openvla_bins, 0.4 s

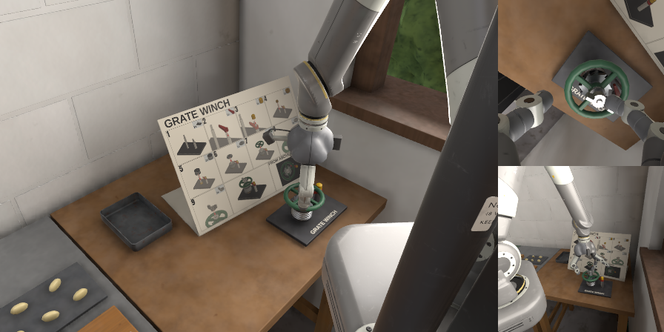R 130 53 925, -1 80 60, 13 -59 80, 66, tips 0 -48 174, 30 124 157, 0 42 176, -30 124 157. Base. Camera 726, 2 -80 -60

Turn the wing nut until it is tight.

144 147 104 129 100 108 120 128 128 128 128 128 128 128 130 128 128 128 128 128 128 128
